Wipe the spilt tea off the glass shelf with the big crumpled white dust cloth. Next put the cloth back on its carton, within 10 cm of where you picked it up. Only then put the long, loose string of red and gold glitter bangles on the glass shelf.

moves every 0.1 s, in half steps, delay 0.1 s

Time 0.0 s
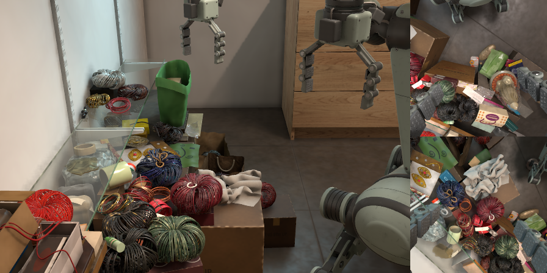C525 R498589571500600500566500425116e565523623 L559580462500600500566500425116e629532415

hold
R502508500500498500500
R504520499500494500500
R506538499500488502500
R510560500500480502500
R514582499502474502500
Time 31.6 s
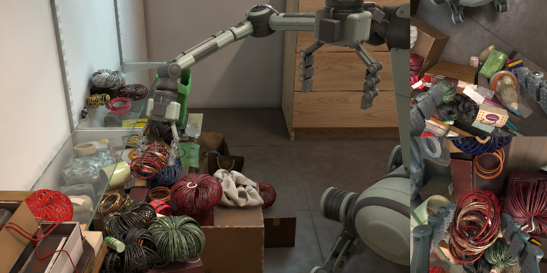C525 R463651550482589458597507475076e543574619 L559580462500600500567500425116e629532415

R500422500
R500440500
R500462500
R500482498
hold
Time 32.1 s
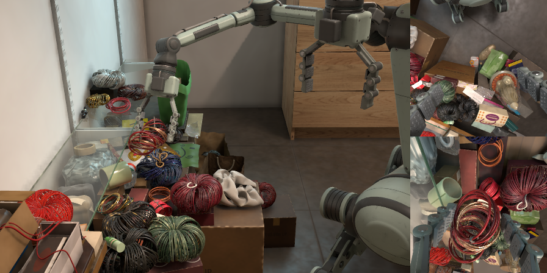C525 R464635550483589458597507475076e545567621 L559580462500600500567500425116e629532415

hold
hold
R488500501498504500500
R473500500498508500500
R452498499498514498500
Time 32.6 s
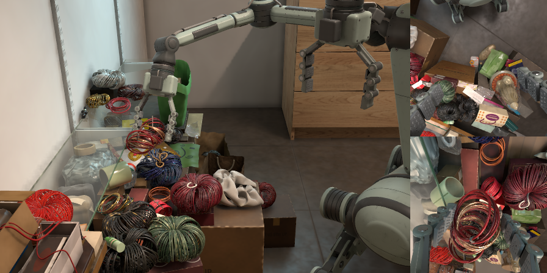C525 R461634550482589458596507472076e544570620 L559580462500600500567500425116e629532415

R434498499498522500500
R422498499498526500500
R414496499498526500500e461550439
R411496498498528500500
R412498500500528502500
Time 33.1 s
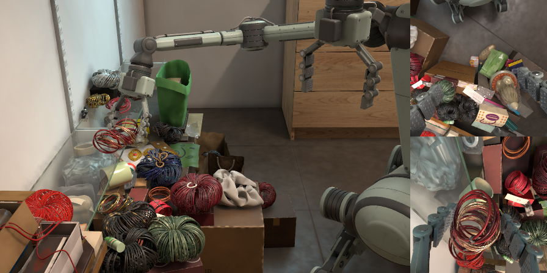C525 R442634549475588460589504454076e536583609 L559580462500600500567500425116e629532415

R420506500500526502500
R430512500498520502500
R449524501500514502500
R467532501500508502500
R482532502501504504500
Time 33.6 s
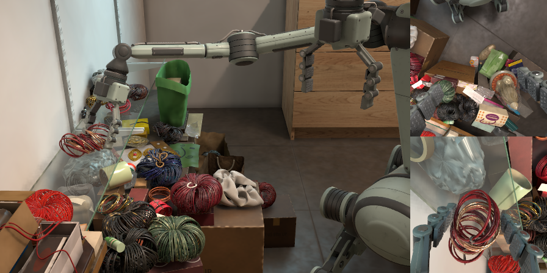C525 R424639549469588464579503438076e526588586 L559580462500600500567500425116e629532415

R491528504
R497520503
R498512500
hold
hold
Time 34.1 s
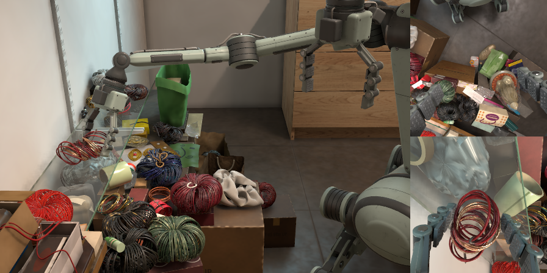C525 R422642549467588465578504438076e526589585 L559580462500600500567500425116e629532415

R500512502502500498520
hold
hold
hold
hold
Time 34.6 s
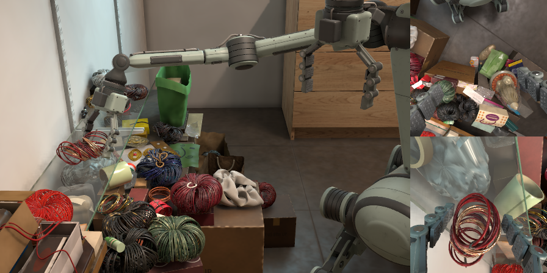C525 R422644549468588466578504438092e526589585 L559580462500600500567500425116e629532415

hold
R500498500
R503492503
R506486507
R510474510
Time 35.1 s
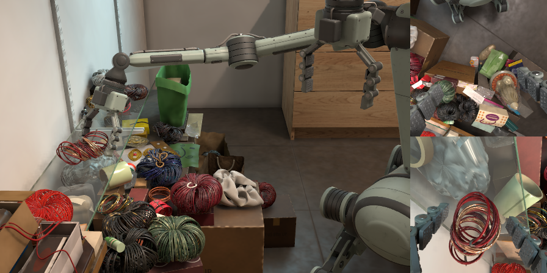C525 R423643550468588466578504438096e526589585 L559580462500600500567500425116e629532415

R515462513
R524452517
R531448518
R543444517
R553442515
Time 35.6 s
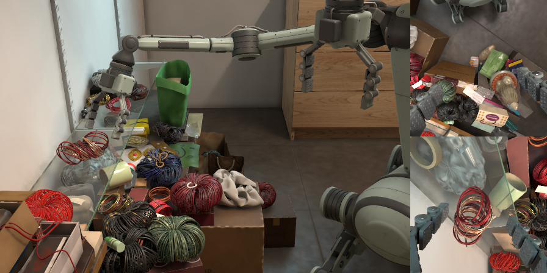C525 R430629554467588466578505438096e531585600 L559580462500600500567500425116e629532415

R556442514
R552448513
R539464510
R526478504
R513490501
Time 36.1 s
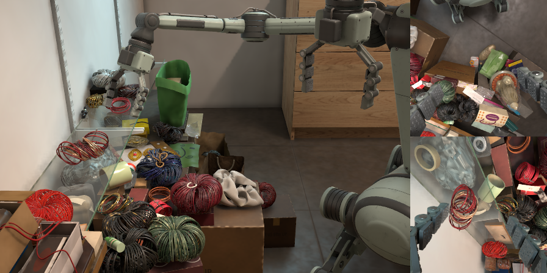C525 R442617557467588466578505438096e538576613 L559580462500600500567500425116e629532415

hold
hold
hold
hold
hold
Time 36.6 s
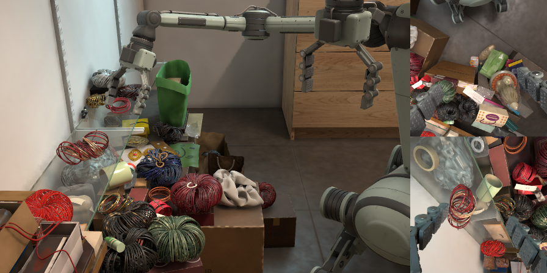C525 R443617557468588466578504438096e539576614 L559580462500600500567500425116e629532415

hold
hold
hold
hold
hold
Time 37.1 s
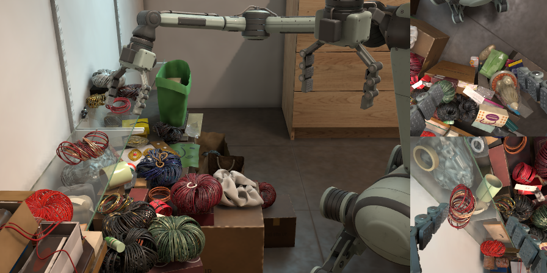C525 R443617557468588466578504438096e539576614 L559580462500600500567500425116e629532415

hold
hold
hold
hold
hold
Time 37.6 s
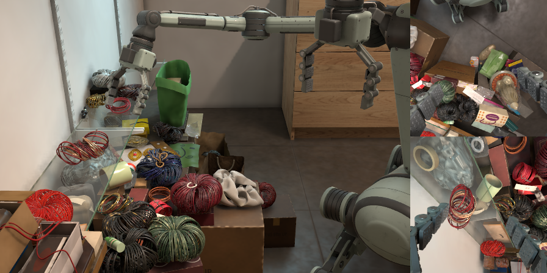C525 R443617557468588466578504438096e539576614 L559580462500600500567500425116e629532415

done
